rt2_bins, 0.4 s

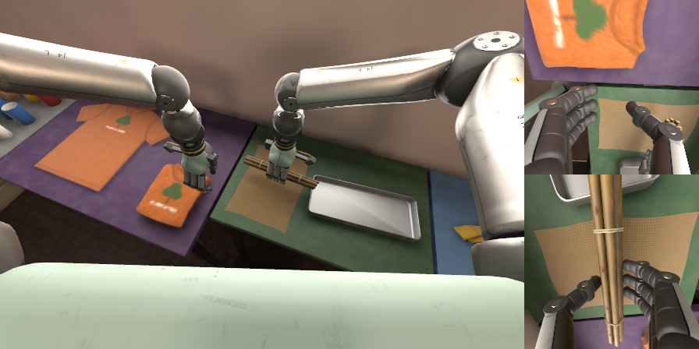R 496 -50 84, 1 1 -100, -93 37 0, 29, tips 0 -24 144, 23 23 146, 0 23 146, -23 23 146. L 436 180 127, -1 0 -100, 93 -36 -1, 41, tips 0 31 145, 23 -28 147, 0 -28 147, -23 -28 147. Base. Camera 124 3 660, 53 1 -85, 3 -100 0

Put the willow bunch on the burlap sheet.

0 114 157 90 128 128 128 226 128 128 128 128 128 128 128 128 128 128 128 128 128 129 128 128 128 128 171 128 128 128 128 128 128 128 128 128 128 128 128 128 128 128
